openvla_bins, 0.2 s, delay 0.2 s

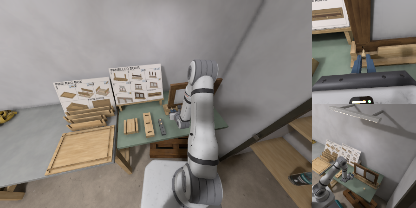R 143 57 897, -17 -31 94, 98 -14 13, 13. Base. Camera 766, 0 -68 -73

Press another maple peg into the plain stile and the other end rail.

126 123 133 128 128 128 1 128 128 128
